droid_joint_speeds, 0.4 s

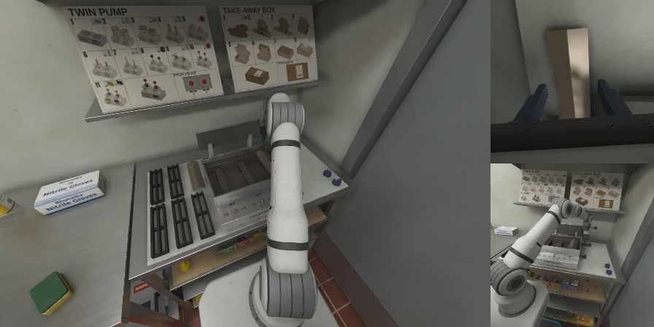R joints 23 50 64 0 66 -121, 689 -268 962, 0 0 -100, -99 -14 0, 70. Torso joints 506. Base. Camera 1 121 1542, 68 -25 -68, -35 -94 0

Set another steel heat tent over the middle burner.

[0.00, 0.08, 0.05, 0.00, -0.13, 0.00, 0.37, 0.000, 0.000, 0.000, 0.000]
